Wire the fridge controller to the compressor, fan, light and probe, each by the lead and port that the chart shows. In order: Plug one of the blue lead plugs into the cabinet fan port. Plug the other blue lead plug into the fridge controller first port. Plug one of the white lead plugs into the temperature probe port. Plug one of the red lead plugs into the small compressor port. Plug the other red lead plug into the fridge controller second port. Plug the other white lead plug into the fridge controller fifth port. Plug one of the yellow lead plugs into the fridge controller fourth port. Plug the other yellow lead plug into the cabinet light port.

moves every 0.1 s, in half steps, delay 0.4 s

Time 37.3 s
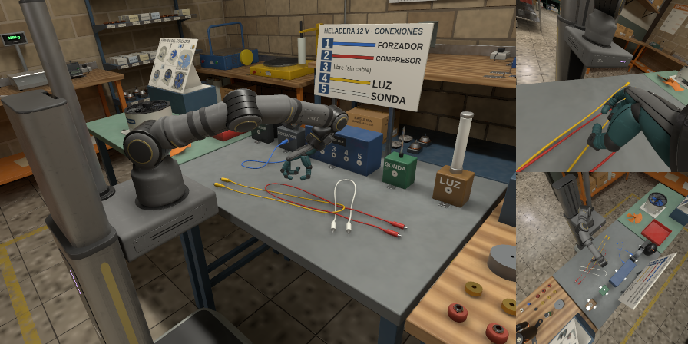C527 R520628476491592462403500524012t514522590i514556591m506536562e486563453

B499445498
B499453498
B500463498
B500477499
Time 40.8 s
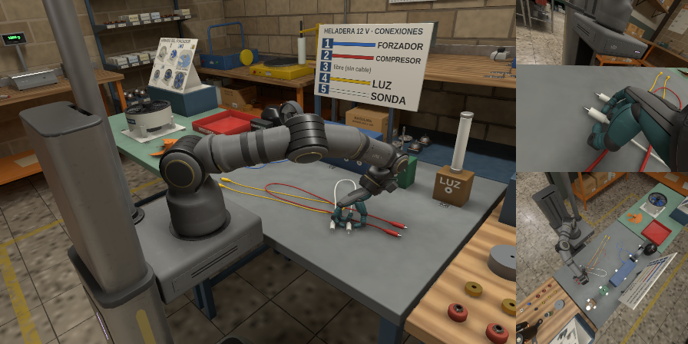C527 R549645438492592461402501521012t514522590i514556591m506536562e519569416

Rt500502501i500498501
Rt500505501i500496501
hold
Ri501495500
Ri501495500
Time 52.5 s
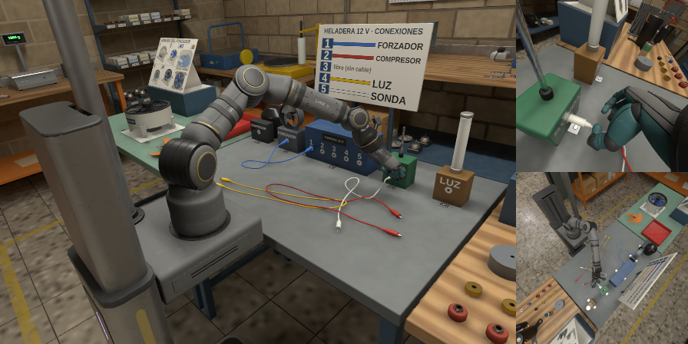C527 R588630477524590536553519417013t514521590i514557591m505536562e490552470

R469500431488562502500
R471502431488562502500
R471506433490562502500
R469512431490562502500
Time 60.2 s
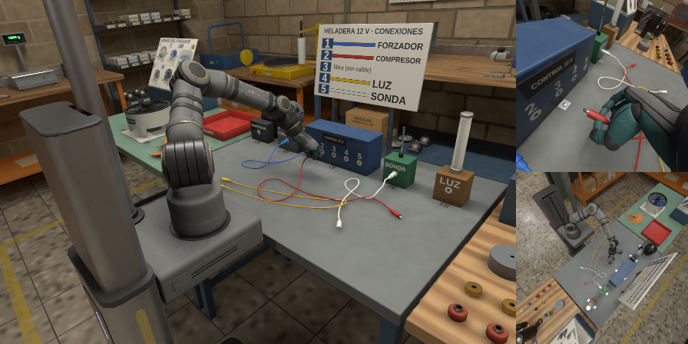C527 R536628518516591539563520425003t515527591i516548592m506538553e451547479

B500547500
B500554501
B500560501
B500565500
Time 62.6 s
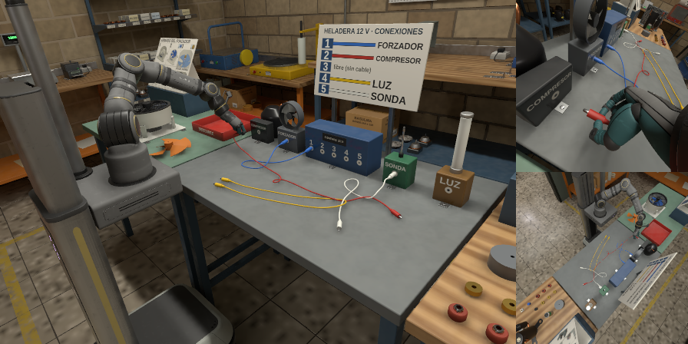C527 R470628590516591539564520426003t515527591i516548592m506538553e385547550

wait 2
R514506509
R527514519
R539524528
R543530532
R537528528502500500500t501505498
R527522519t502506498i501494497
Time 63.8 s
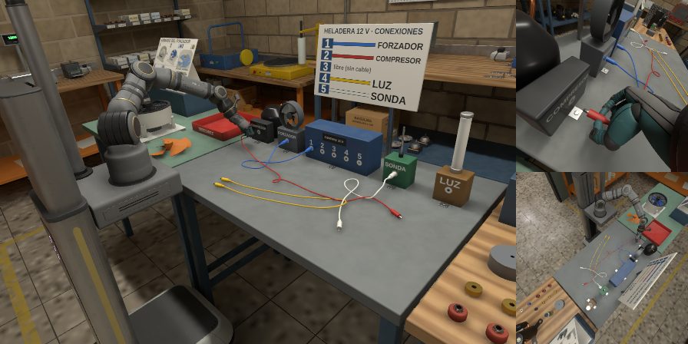C527 R478634596516591538563520426003t515527591i516548592m506538553e392555554

hold
hold
hold
hold
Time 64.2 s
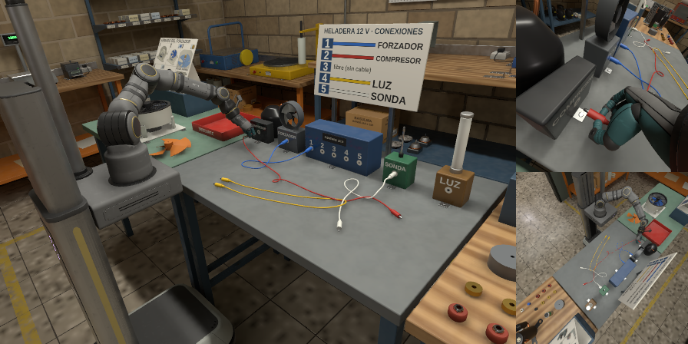C527 R479635597516591539564521426003t516527590i515548592m506538553e395557555

hold
R500498500
hold
hold
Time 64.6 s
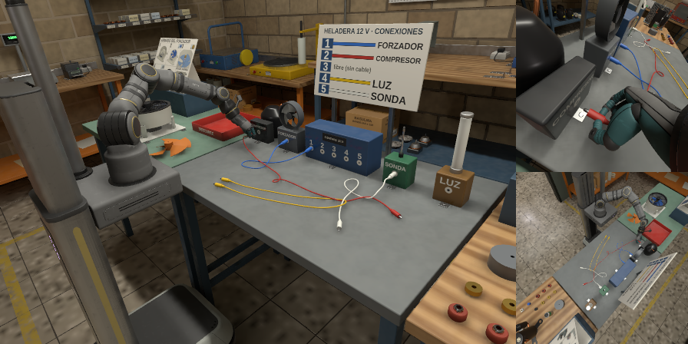C527 R479635597516591539564521426003t516527590i516548592m506538553e395557555

R500500500
hold
hold
hold
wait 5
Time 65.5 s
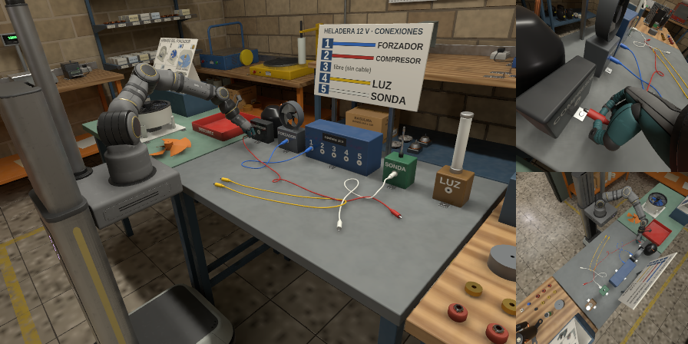C527 R479635598516591539564521426003t516527590i516548592m506538553e394557555

hold
hold
hold
hold
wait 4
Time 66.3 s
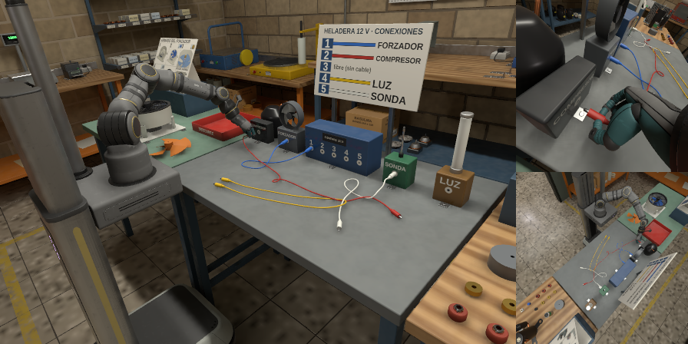C527 R479635598516591539564521426003t516527590i516548592m506538553e394557555

hold
hold
hold
hold
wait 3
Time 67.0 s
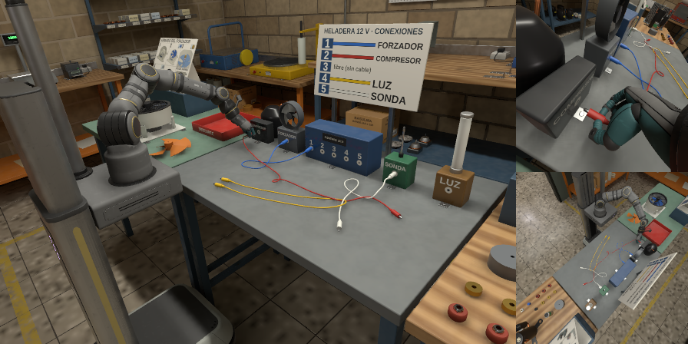C527 R479635598516591539564521426003t516527590i516548592m506538553e394557555

hold
hold
hold
hold
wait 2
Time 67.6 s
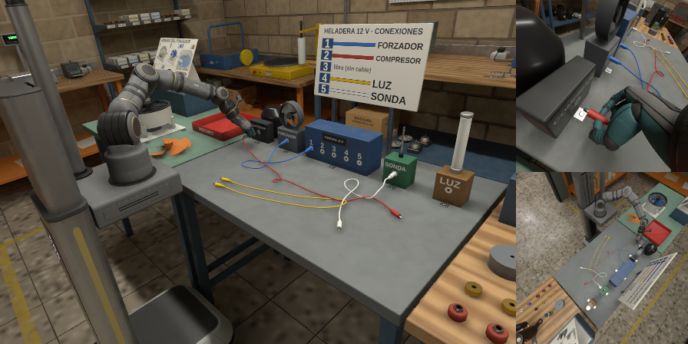C527 R479635598516591539564521426003t516527590i516548592m506538553e394557555

hold
hold
hold
hold
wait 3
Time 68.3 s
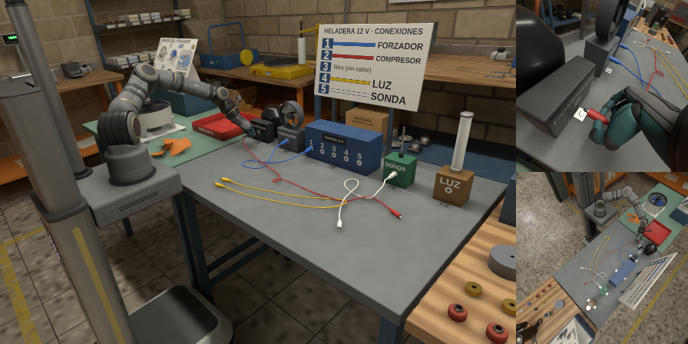C527 R479635598516591539564521426003t516527590i516548592m506538553e394557555

hold
hold
hold
hold
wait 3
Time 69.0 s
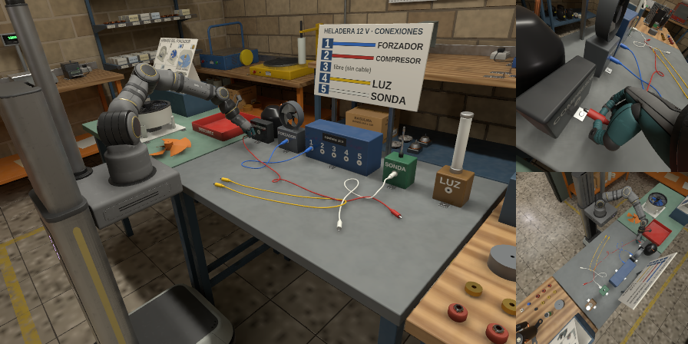C527 R479635598516591539564521426003t516527590i516548592m506538553e394557555

hold
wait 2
Rt499504498
hold
hold
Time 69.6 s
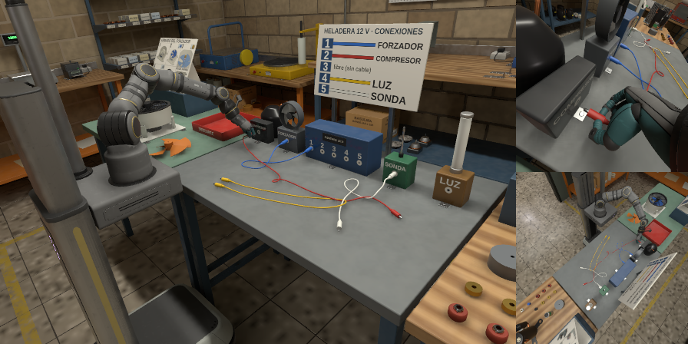C527 R479635598516591539564521426003t516527590i516548592m506538553e394557555

hold
R512500501500498498500
R522500501502494498500
R524500503
R518500505
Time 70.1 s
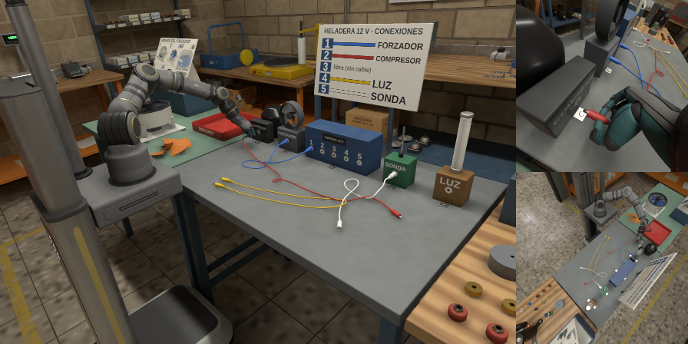C527 R479635598516591539564521426003t514527590i516548592m506538553e394557555

R514500507
R512500506
hold
hold
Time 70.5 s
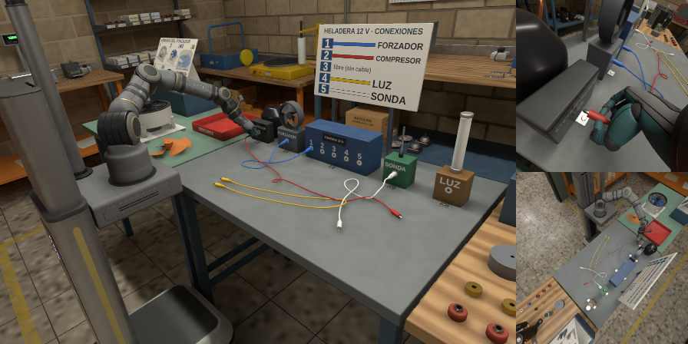C527 R482635598516590540566521427003t514527590i516548592m506538553e396558555

Rt502505499i501494497
Rt502506498i501493496
Rt502507498i501492496
Rt502510496i502490494
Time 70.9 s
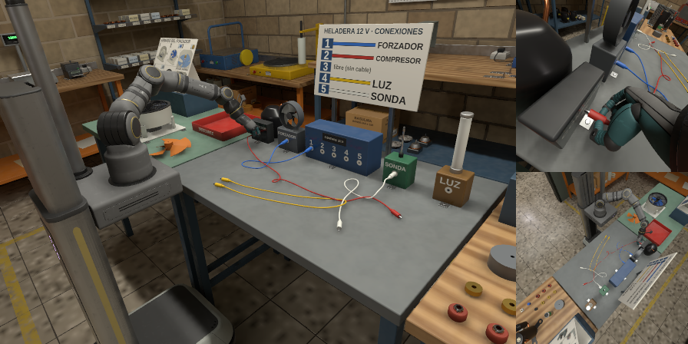C527 R484635599516590540566521427003t514527590i516548592m506538553e398559555

R504498502500502500500t503516492i504484490m500499501
R504496504500506500500t504521487i505480485
R506496506500510500500
R506498506500514500500t504521487m500501499
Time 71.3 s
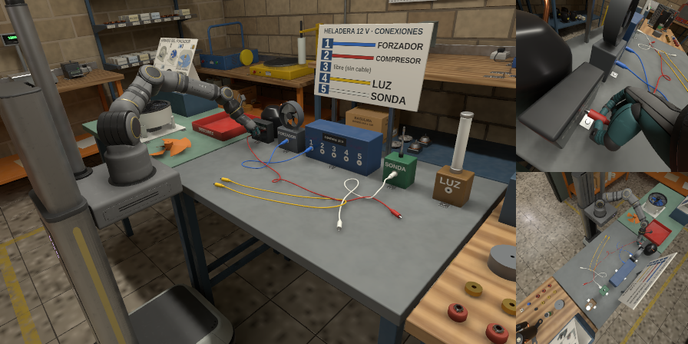C527 R484635599516590540566521428003t515528590i515548592m506538553e398559555

R508500508500518498500
R512500508500522498500
R514498511502524500500
R516498511502524500500
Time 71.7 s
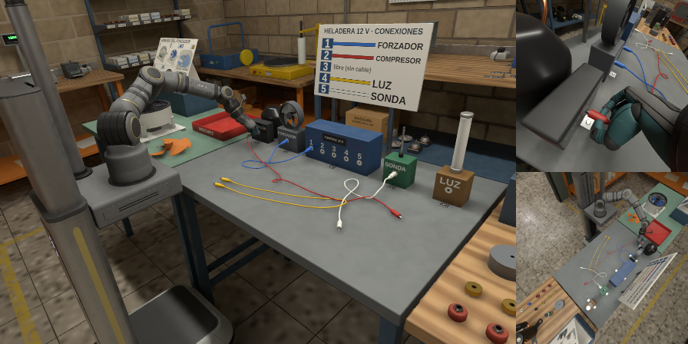C527 R484635600517590539562521425001t514528590i516547591m506537554e399560555

R515500513500518500500
R515500513500512500500
hold
R510498506502500500500
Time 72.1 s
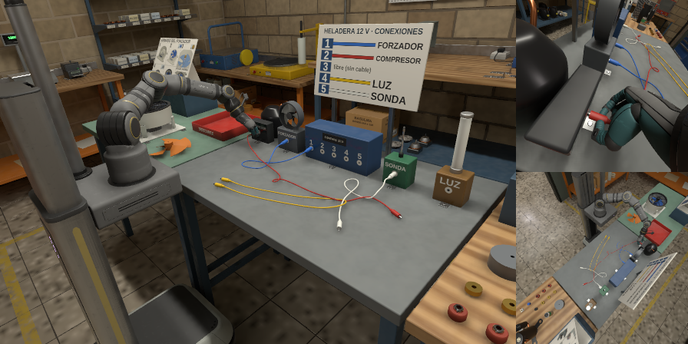C527 R485635601523590537551521417001t512529590i515547591m506538553e401564556

R506498504500484500500t507520487
R504498500500470500500
R500498496500462500500
R496498494500462500500
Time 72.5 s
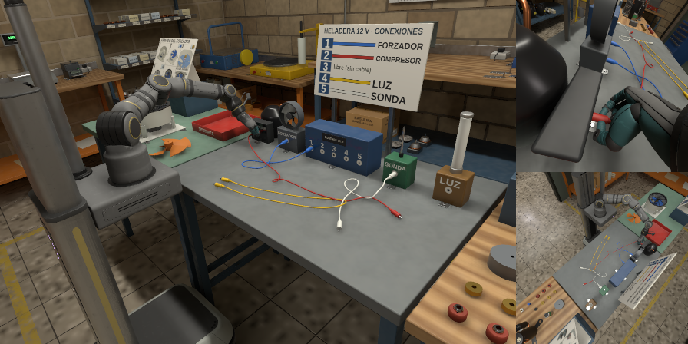C527 R486635601526590535545521413001t511529590i515547591m506538553e404568556

R496498494500474500500
hold
hold
hold
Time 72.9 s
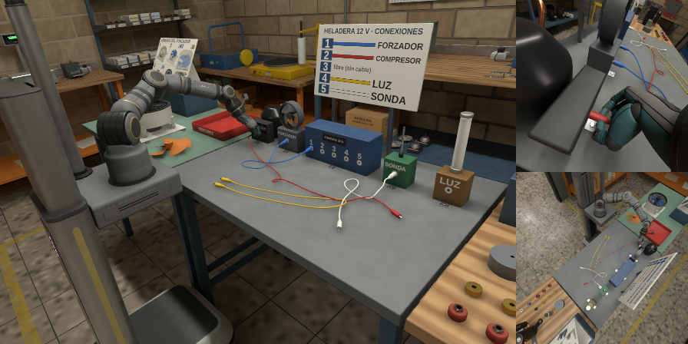C527 R485635601519590539560521422001t513529590i515547591m506538553e401563556

Rt502517490i504484490
R500498500t500506497i501494497
Rt500499500i500500501
Rt500499500i500501500
Rt500498499i500501499
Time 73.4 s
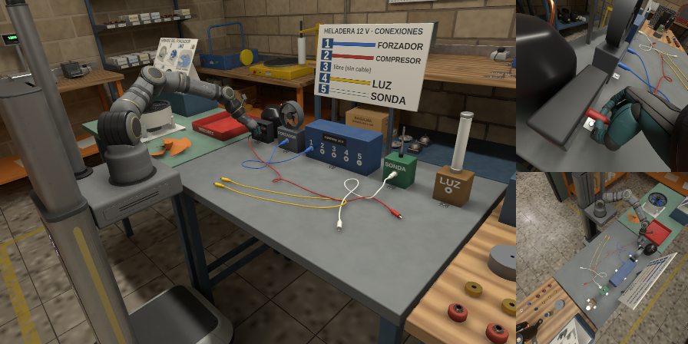C527 R485635601516590540566521428001t514529590i515547591m506538553e400560555

Rt500498499i500502499
Rt500495500i499506499m500499501
Rt500494500i499508499m500499504
Rt500497500i499506500m500500505
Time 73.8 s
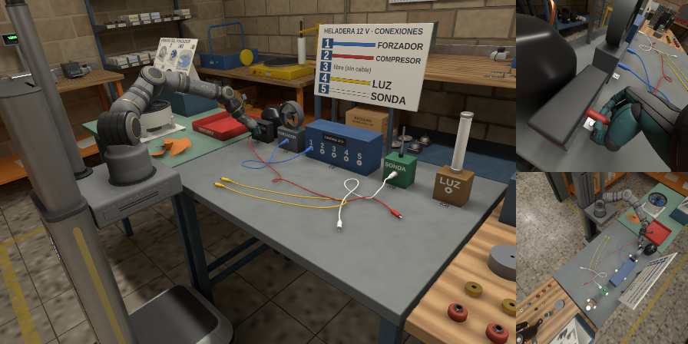C527 R485635601516590540566521428004t514527591i515549592m506538553e400560555

Rm500500505
R500496496m500500505
R496476490m500499504
R491458484500496500500m500499503
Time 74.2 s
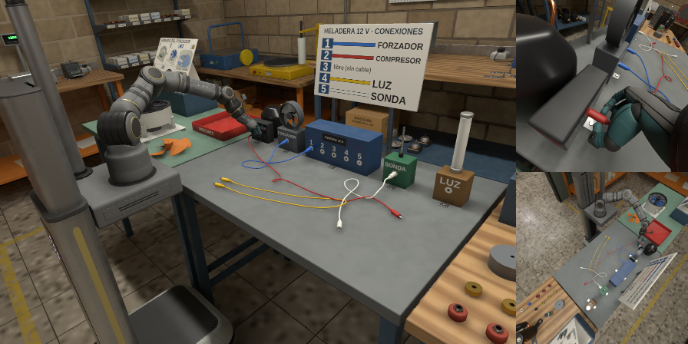C527 R485635601516590540566521428011t514522590i515554591m506537554e400560555

R491460480498480502500
R495478480498460504500
R499492480496446504500
R499496480496442504500
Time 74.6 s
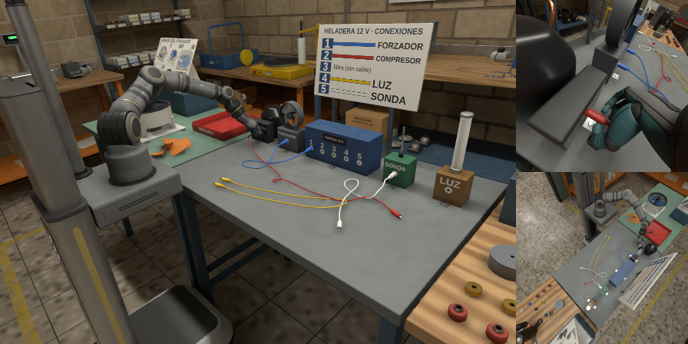C527 R485634600516590540566521428013t514522590i514557591m506537560e399559555

R497496478496440504500
R497498478496440504500
R499498476496440504500m500500501
R497498476496440504500
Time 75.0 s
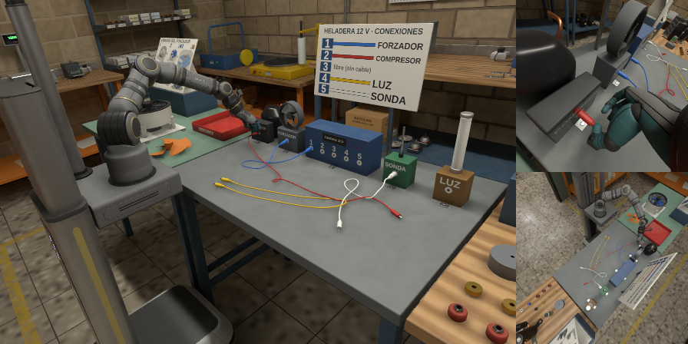C527 R483629597506591541579521443013t514522590i514557591m506536562e398549551

R497498478496440504500
R497498478496440504500
R499496478496440504500
R501496478496440504500
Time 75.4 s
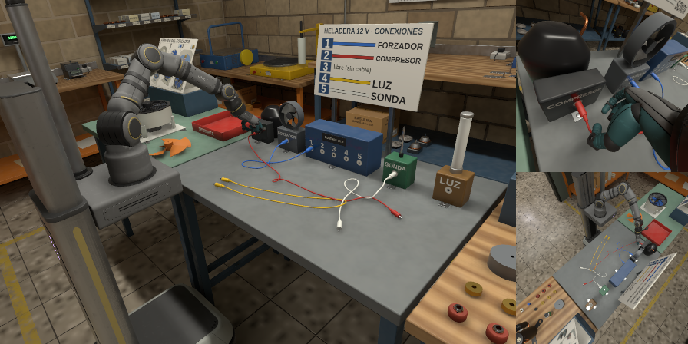C527 R482629593489592537595521476013t514522590i514557591m506536562e406539542

R501498478496440504500
R503498478496440504500
R503498478496440506500
R503498480496440506500
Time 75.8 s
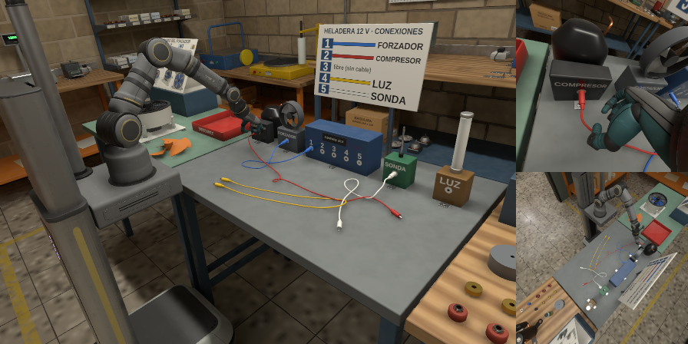C527 R480629588474593527597523513013t514522590i514557591m506536563e417534531

R505500480496440506500
R505500480496440504500
R505500480498442504500
R505498480498442504500
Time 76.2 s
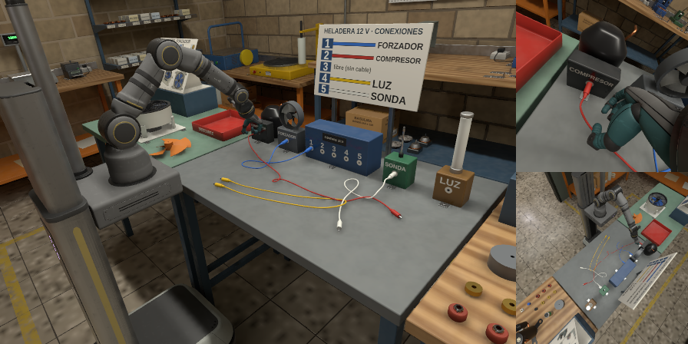C527 R480628585466593514587525543013t514522590i514557591m506536563e427534521

R507500480496440504500
R507500480496440504500
R507500482494440504500
R507498482496442504500
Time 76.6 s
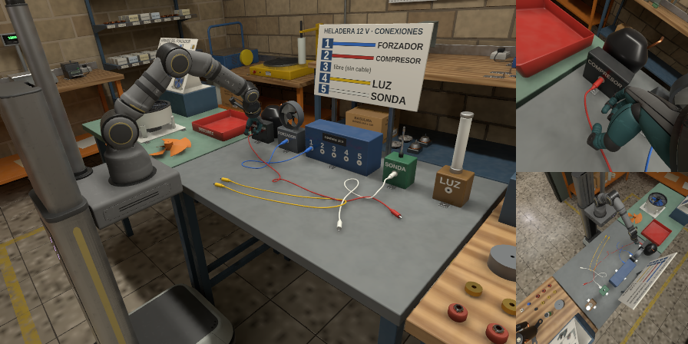C527 R481628580461592495560529574013t514522590i514557591m506536563e434539516

R509500480496442504500
R509500480496442504500
R507500480494440504500
R507498482494440504500
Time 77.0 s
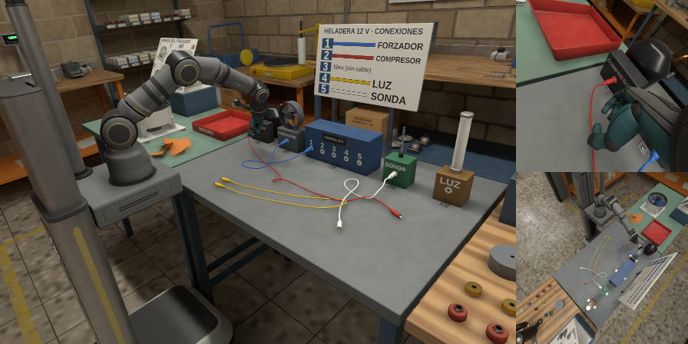C527 R482628576464591478527533591013t514522590i514557591m506536563e440545516

R505500482494440504500
R505500482496442504500
R505500482496442504500
R503498482496442504500
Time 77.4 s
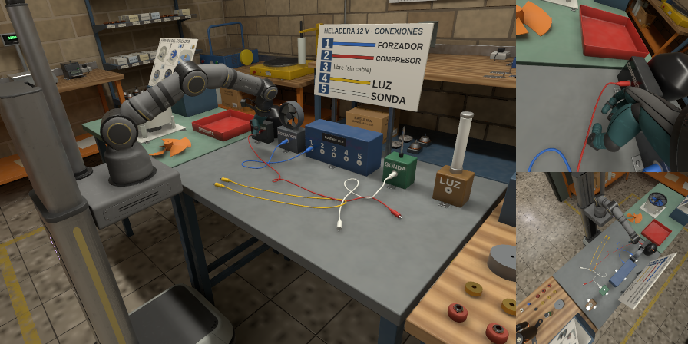C527 R484628572474589463491536593013t514522590i514557591m506536563e444554518

R503498480494440504500
R503500476494440504500
R503500474494440504500
R503500472496442504500
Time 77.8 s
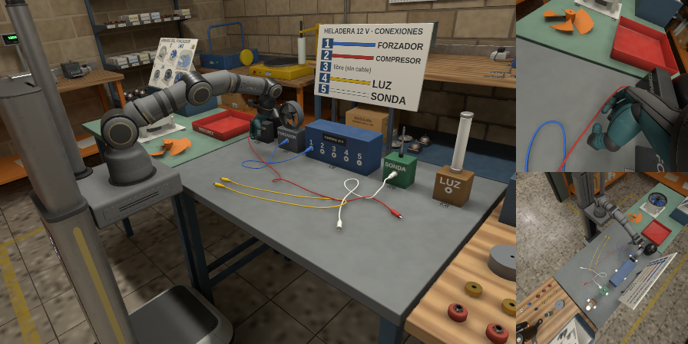C527 R486628568488588453456537582013t514522590i514557591m506536563e445563523

R503498474496442502500
R501498474496442502500
R501498474494440504500
R499498476494440504500
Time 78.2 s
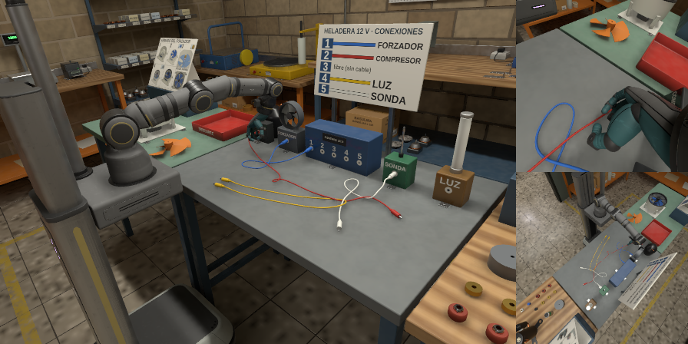C527 R487628565503586449431538561013t514522590i514557591m506536563e444570528

R499498476494442504500
R499498478496446502500
R501498480496456502500
R501498486498468502500
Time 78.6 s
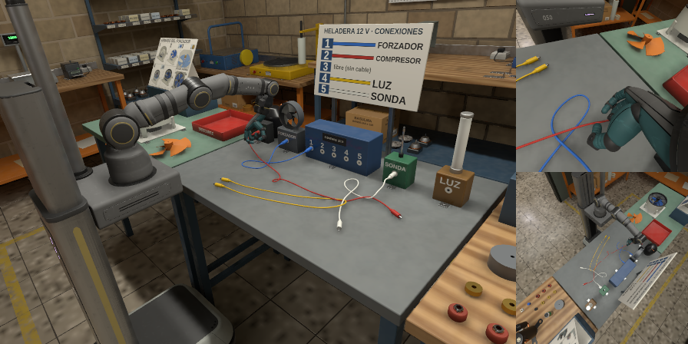C527 R488628559523585452411538525013t514522590i514557591m506536563e443566528

R500498492498482502500
R500500496
R500500498500498500500
hold
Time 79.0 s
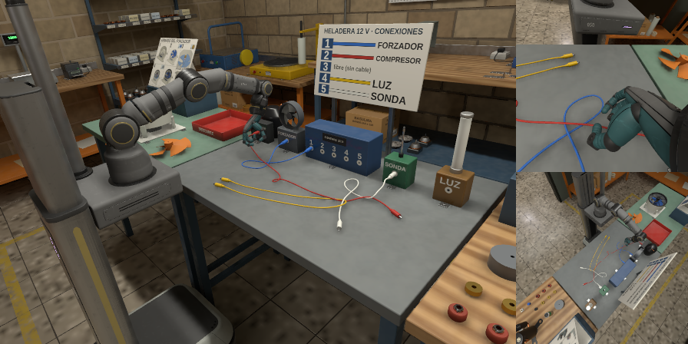C527 R488628555537584460407537492013t514522590i514557591m506536563e441559527

hold
hold
B500496500
B500489500
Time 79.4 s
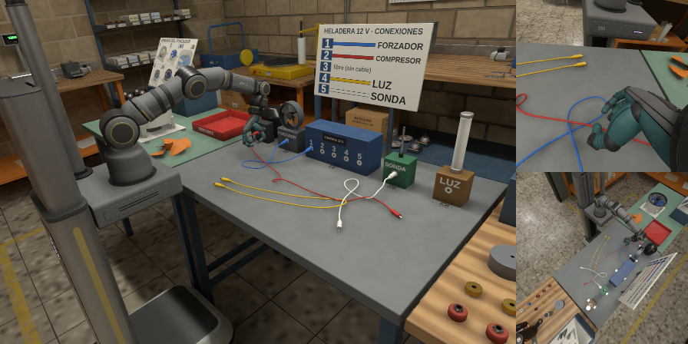C527 R488628554539584462408536484013t514522590i514557591m506536563e441558527

B500481500
B500473500
B500466499
B500459499
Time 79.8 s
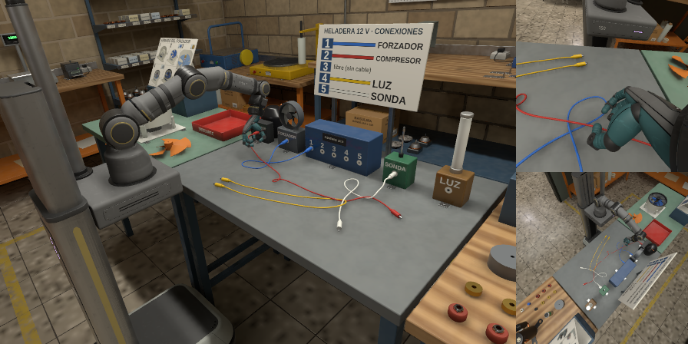C527 R488628554539584462408536484013t514522590i514557591m506536563e441558526

B500452500
B500446500
B500442499
B500438499
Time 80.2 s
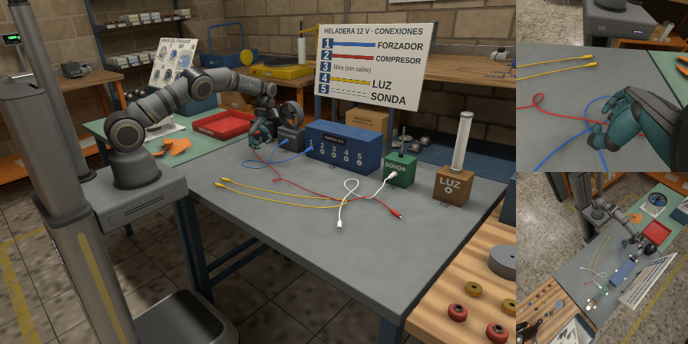C527 R496628546539584462408536484013t514522590i514557591m506536563e449558518

B500434500
B499430500
B499428499
R502498498 B500428499
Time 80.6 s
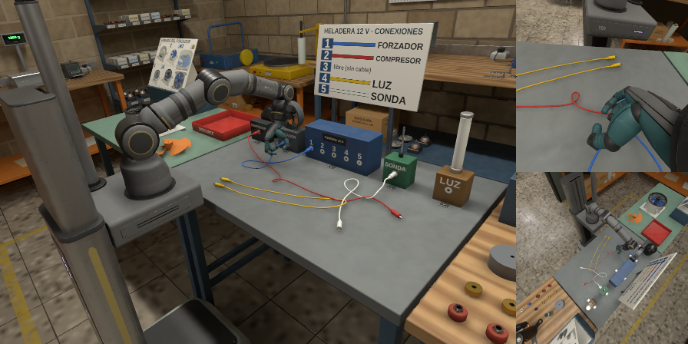C527 R512628529539584462408536484013t514522590i514557591m506536563e464558502

B500428499
B500429499
B500431499
B500434500
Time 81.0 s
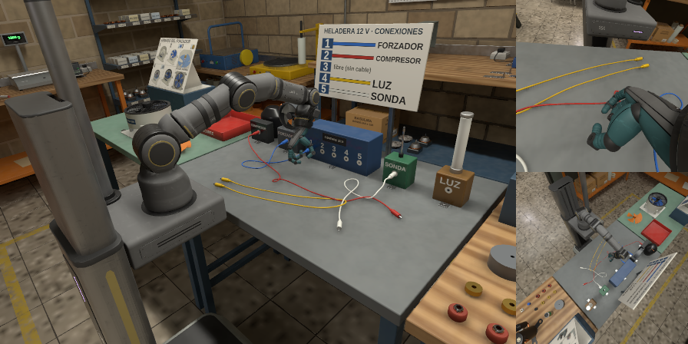C527 R532628507539584462408536484013t514522590i514557591m506536563e484558480

B500437500
B500441499
B500446499
B500452500
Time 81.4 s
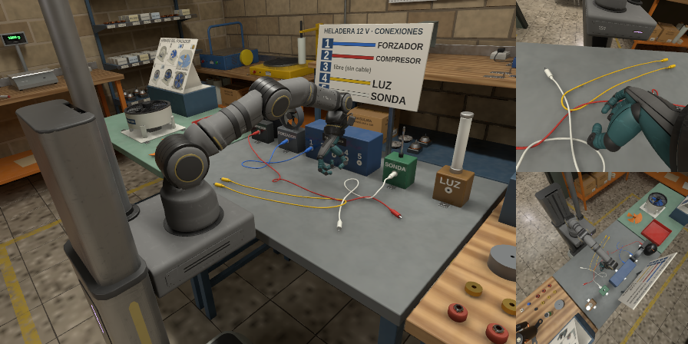C527 R553628484539584462408536485013t514522590i514557591m506536563e505558457

B500459500
B499466500
B499473500
B500480500
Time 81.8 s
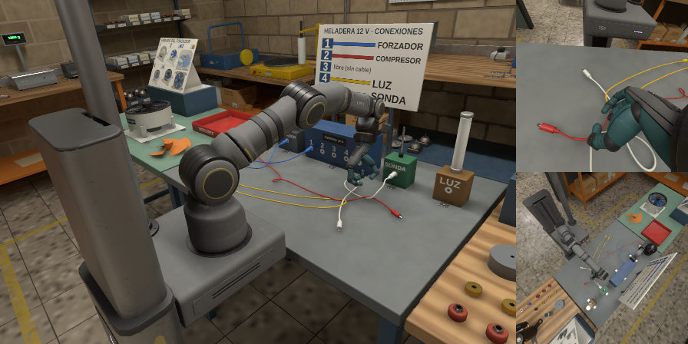C527 R570628465539584462408536485013t514522590i514557591m506536563e522558438

B501488500
hold
hold
hold
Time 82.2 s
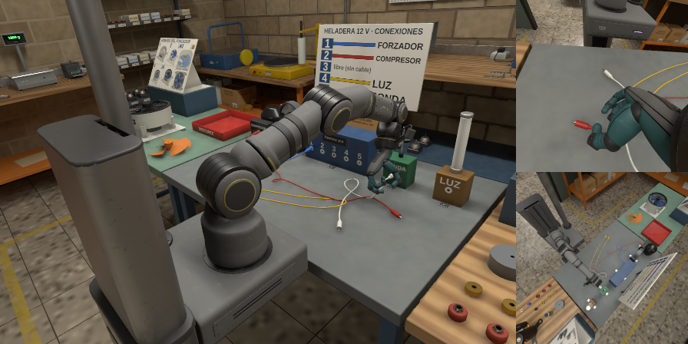C527 R581628454539584462408536485013t514522590i514557591m506536563e533558427

hold
hold
hold
R500518508
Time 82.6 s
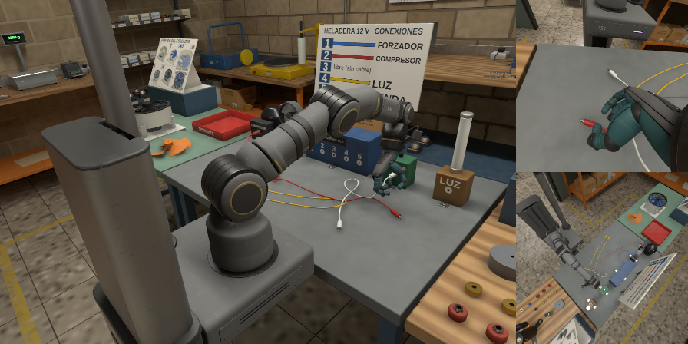C527 R583628452539584462408536485013t514522590i514557591m506536563e535558424

R501534516
R501542520500498500500
R501538518
R500524512
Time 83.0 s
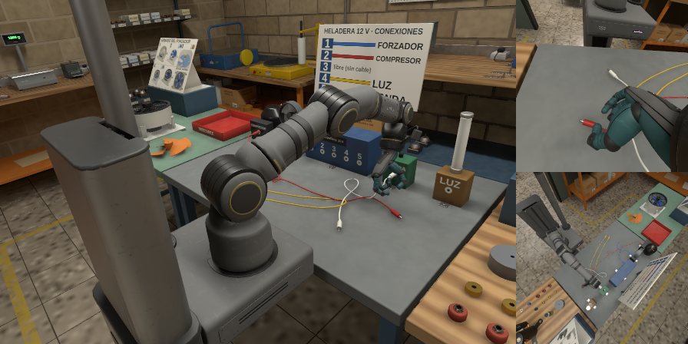C527 R583628452539584462408536485013t514522590i514557591m506536563e535558425

R500512506
hold
hold
hold
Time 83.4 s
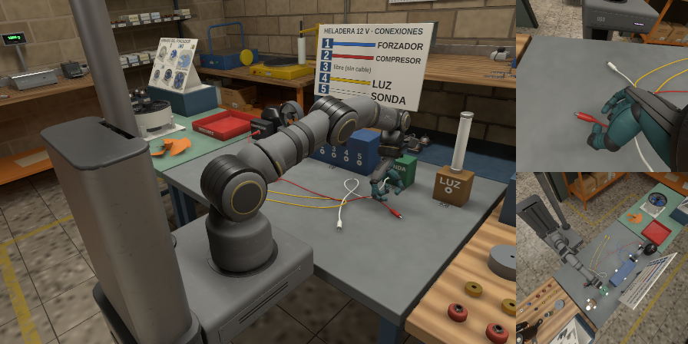C527 R583634455539584462408536484013t514522590i514557591m506536563e535564427

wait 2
R505512484500498500500
R507524470
R507528468
R505524476
R504522486
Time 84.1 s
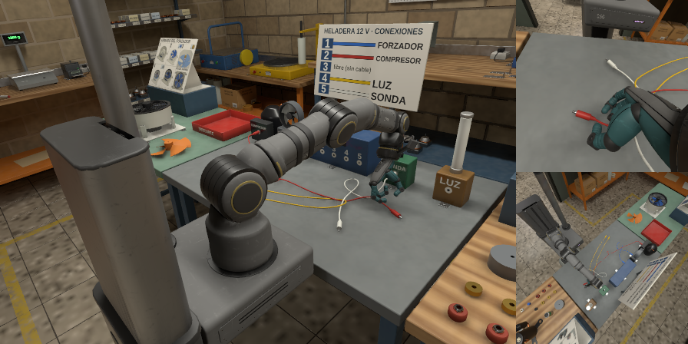C527 R583636456539584462408536484013t514522590i514557591m506536563e535566428

R502520492
R502514496
hold
R502504498i500500501
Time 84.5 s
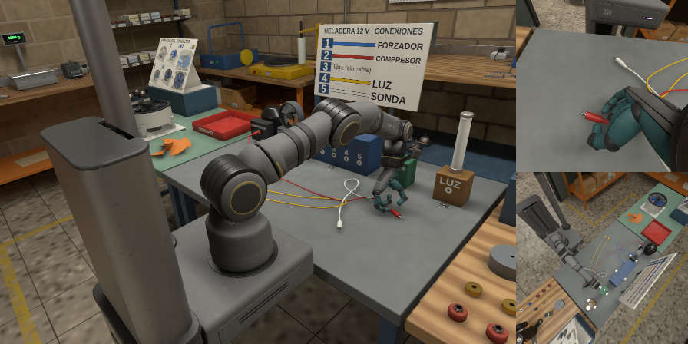C527 R584641451540584463408536483013t514522590i514557591m506536563e536565426

hold
hold
Rt500504501i500496501
hold
Rt500504500i500495500
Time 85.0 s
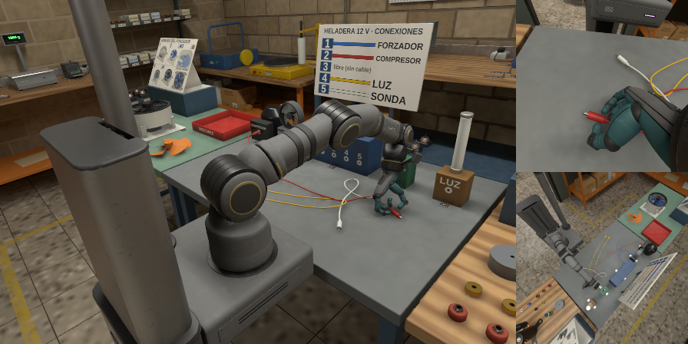C527 R584643450539584463408536483012t514522590i514557591m506536563e537566426

Rt501503500i501495500
Ri501495500
Rt500502500i500495500
Rt500502500i500495500
Rt500499499i500499499
